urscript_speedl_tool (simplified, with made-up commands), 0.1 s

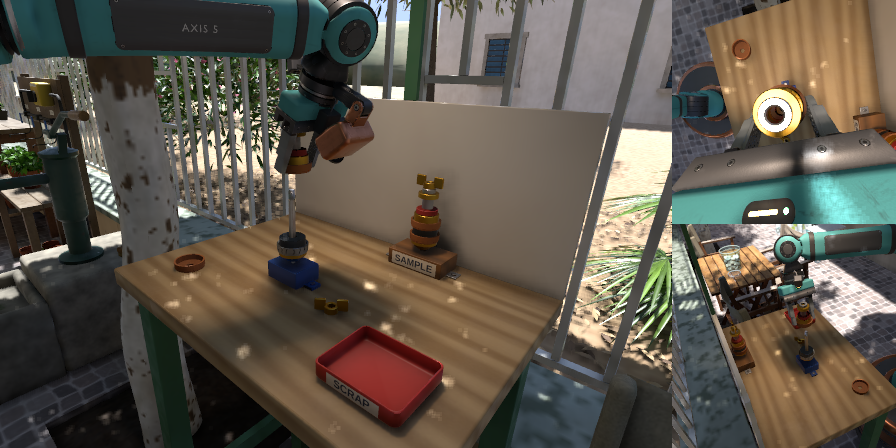R -65 140 672, -31 91 28, 67 0 74, 58. Camera 366, 1 35 94, 100 -2 0

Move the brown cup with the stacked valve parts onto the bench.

speedl(in_tool([-0.120, 0.054, 0.042, 0.00, 0.00, 0.00]), a=5)
rq_move(146)
